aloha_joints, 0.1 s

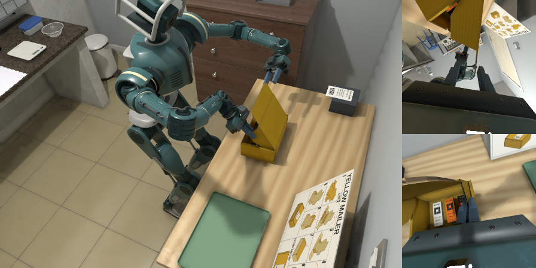R joints 106 28 -120 125 41 -74 113, 473 -87 140, 71 1 -70, -1 -100 -2, 2. L joints 42 57 -41 96 139 -65 64, 459 162 218, 1 -98 -21, 76 -13 64, 40. Torso joints 377. Base. Camera 727 -926 1153, -34 57 -75, 90 43 -8
[0.738, 0.999, -0.724, 1.678, 2.434, -1.137, 1.115, 0.37, 1.843, 0.487, -2.090, 2.187, 0.723, -1.298, 1.975, 0.02, 0.377, 0.000, 0.000, 0.000]

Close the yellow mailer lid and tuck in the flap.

[0.699, 0.916, -0.705, 1.605, 2.559, -1.131, 1.138, 0.38, 1.842, 0.489, -2.091, 2.182, 0.734, -1.292, 1.969, 0.00, 0.376, 0.000, 0.000, 0.000]
